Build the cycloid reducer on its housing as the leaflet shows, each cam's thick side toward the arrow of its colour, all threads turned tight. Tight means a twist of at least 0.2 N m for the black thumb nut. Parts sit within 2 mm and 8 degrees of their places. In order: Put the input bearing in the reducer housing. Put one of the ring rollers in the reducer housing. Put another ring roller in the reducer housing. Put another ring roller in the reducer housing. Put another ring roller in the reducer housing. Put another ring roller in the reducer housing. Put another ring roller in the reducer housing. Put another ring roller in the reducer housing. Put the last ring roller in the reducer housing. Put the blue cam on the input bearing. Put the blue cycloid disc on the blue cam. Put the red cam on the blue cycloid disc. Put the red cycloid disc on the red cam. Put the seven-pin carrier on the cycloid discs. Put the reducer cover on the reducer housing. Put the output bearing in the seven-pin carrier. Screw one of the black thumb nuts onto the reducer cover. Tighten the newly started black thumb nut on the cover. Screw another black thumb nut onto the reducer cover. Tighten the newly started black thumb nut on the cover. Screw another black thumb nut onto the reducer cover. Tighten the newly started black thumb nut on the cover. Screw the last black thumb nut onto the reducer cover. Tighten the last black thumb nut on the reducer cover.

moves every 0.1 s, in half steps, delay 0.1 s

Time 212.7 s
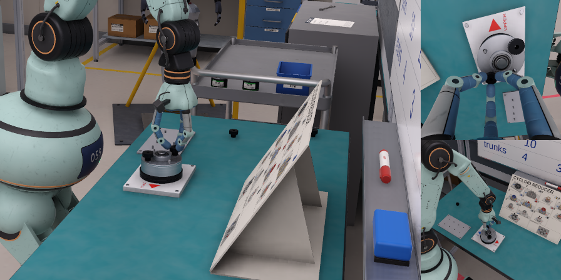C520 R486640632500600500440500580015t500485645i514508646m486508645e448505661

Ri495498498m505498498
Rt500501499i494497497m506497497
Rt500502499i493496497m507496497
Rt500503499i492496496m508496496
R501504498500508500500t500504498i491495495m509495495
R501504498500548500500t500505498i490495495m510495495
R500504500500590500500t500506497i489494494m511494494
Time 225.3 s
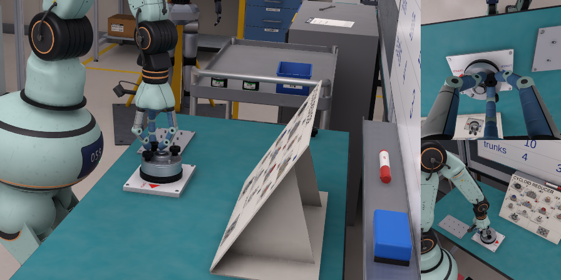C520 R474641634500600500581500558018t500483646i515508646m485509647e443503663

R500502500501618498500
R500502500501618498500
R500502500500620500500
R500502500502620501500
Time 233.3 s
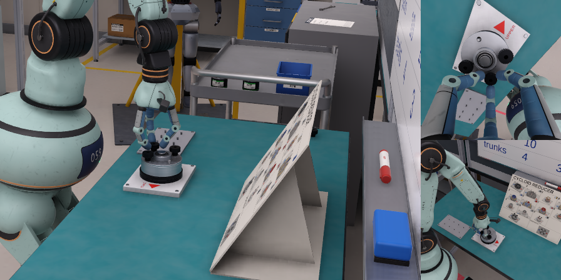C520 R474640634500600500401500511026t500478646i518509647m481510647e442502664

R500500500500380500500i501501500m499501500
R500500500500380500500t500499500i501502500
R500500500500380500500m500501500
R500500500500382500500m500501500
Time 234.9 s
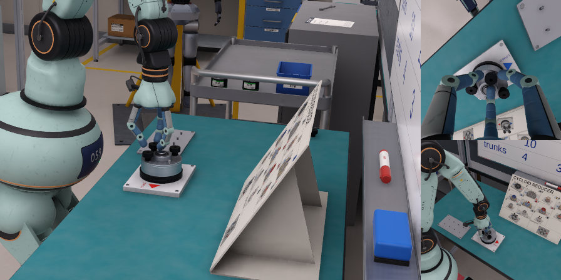C520 R474640634500600500594500534030t500477646i520511647m480511647e442502664

R500500500500380500500
R500500500500380500500
R500500500500382500500
R500500500500382500500
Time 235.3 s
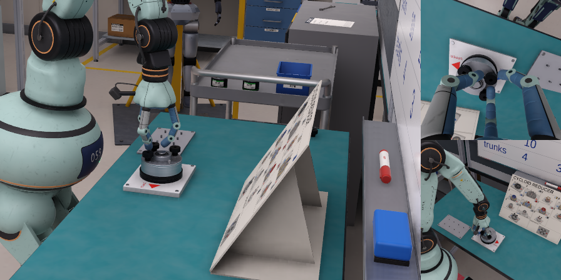C520 R474640634500600500532500595030t500477646i520511647m480511647e442502664

R500502500500382500500
R500506500498390499500t500505500i495498500m505497500
R500506500498430499500
R500504500500476500500t500505500i495497500m505497500
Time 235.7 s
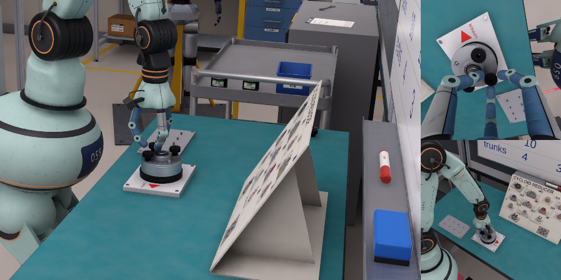C520 R474641634500600500449500586023t500480647i517510647m483510647e443502664

Rt500505500i495497500m501499500
R500502500t500504498i493496497m507496497
Rt500509495i487492492m514492492
Rt500513493i482489488m519489488
Ri483490489m518490489
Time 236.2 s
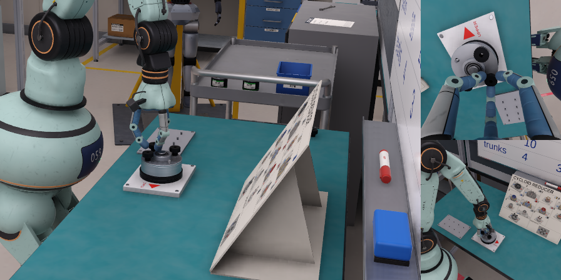C520 R474641634500600500448500585020t500482646i516509647m484509647e443503663

R500500500500512500500i483491490m517490490
R500500500500554500500
R500500500500596500500
R500500500500616500500
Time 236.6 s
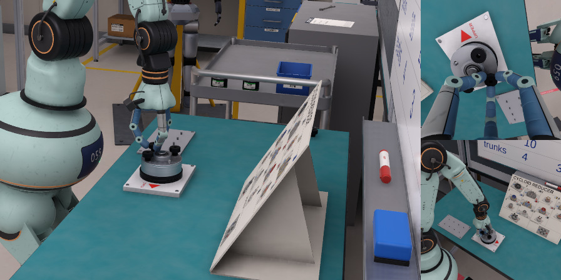C520 R474641634500600500464500593019t500482646i515508646m485508646e443503663

R500500500500620500500
R500500500500618500500
R500500500500618500500
R500500500500618500500
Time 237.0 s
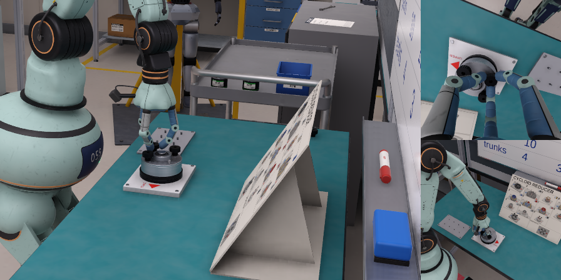C520 R474641634500600499549500587019t500482646i515508646m485508646e443503663

R500500500501620498500
R500500500501618498500
R500500500502620501500
R500500500502620501500
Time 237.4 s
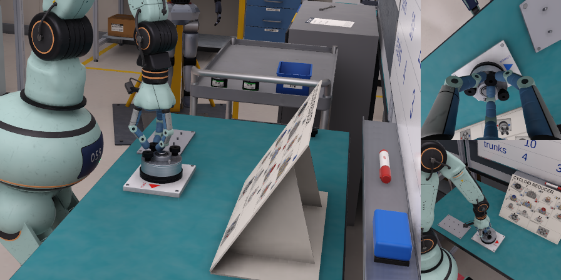C520 R474641634500600499600500505019t500482646i515508646m485509646e443503663

R500500500500618500500
R500500500500618500500
R500500500501618498500
R500500500501618498500
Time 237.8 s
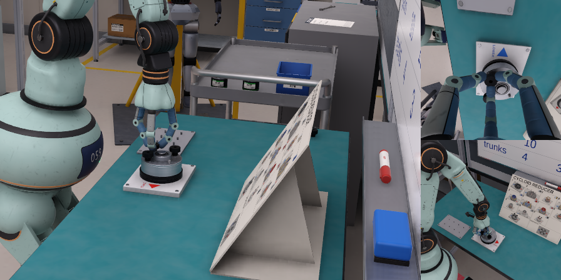C520 R474641634499600500574500433019t500482646i515508646m485508646e443503663

R500500500500620500500
R500500500500618500500
R500500500500620500500
R500500500500618500500i482494491m516489491
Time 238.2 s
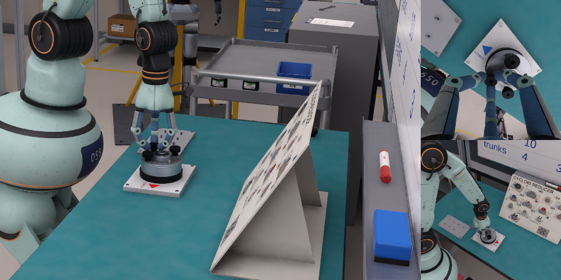C520 R474641634500600500493500400018t500482646i516507646m485509646e443503663

R500500500500618500500
R500500500500618500500
R500500500500618500500
R500500500500620500500
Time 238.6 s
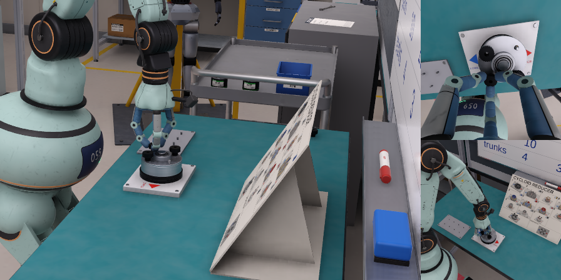C520 R474641634500600500418500442019t500482646i515508646m484508646e443503663

R500500500500618500500t500509495i488494494m513493493
R500498500500618500500t500503499i497498499m504498499
R500496500500596500500t500498500i501500500m499501500
R500494500500510500500t500496500i503501500m497501500
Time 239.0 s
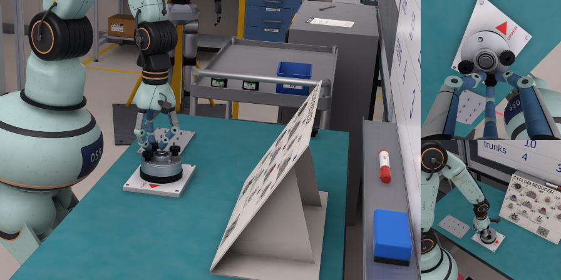C520 R474641634500600500404500528020t500482646i515509646m484508647e443503663

R500492500500424500500i503502499m497501499
R500494500500388500500
R500498500500382500500i502501500m498502500
R500500500500380500500t500499500
